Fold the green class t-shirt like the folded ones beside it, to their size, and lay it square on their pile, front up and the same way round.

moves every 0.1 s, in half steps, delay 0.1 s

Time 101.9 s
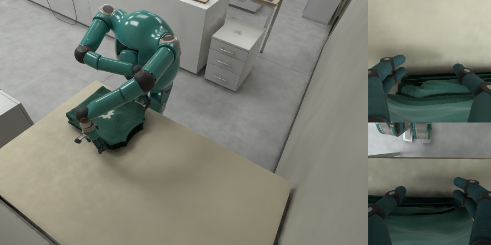C550 R459759503500600500589500454078t500452645i512547647m488547646e386693520 L411760423501600500421500561078t500548645i512453647m488452647e474671450

R495500493 L508500510
R496500491 L506502509
R496500491 L506500509
R496498491 L506498509
R494498491 L506498511
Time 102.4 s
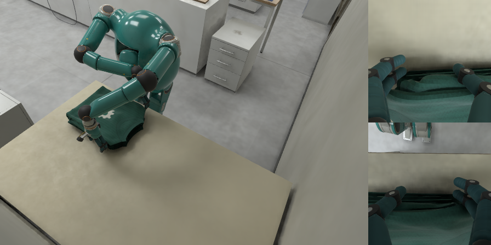C550 R458759501500600500589500454078t500452645i512547647m488547646e386693521 L413759426500600500421500562078t500548645i512453647m488452647e476670450

R494498491 L504500511
R494500491 L504500509
R496498491 L507498507
R496496491 L507494507
R495496493 L505494507
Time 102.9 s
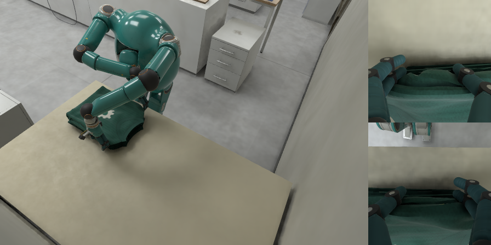C550 R456759498500600500589500454078t500452645i512547647m488547646e385692521 L414759429500600500421500562078t500548645i512453647m488452647e479668449

R493496493 L504494509
R494496491 L504494509
R494496489 L506496509
R500500500500500500500 L500500500500500500500
Rm500498500
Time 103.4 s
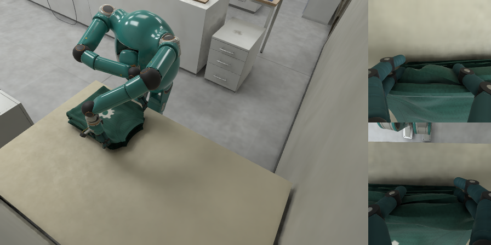C550 R455758497500600501589500455079t500452645i512547647m488550646e385692521 L415757430499600499421500562079t500548645i512453647m488452647e480666449

R500500502m500497500
Rm500497501
hold
Lt500501501
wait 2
R500500500498502502500 L500500500502502498500
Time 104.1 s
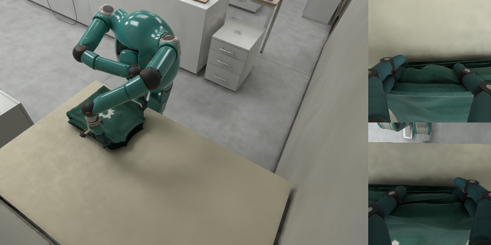C550 R455758497500600500589500455078t500452645i512547647m488547647e384692521 L415757430499600499421500561079t500549646i512453647m488452647e480667449

R500498500m500499500
R500496498 L500498502t500500499
R500494498 L502494502
R499494496m500499499 L502492502t500500499
R497496495 L504494503
